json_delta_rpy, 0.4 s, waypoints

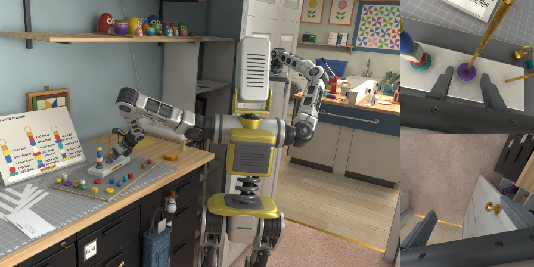R 471 -172 394, 0 0 -100, 0 100 0, 110. L 250 621 59, 22 63 -74, 94 -33 0, 47. Base. Camera -1425 215 719, 96 -1 -29, 1 -100 7

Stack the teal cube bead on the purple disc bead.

{"right": {"position": {"x": -0.2, "y": -0.6, "z": 0.0}}, "left": {"position": {"x": 64.5, "y": -57.5, "z": 17.4}, "rotation": {"roll": 0.1, "pitch": -0.2, "yaw": 7.0}, "grip": 0.34}}
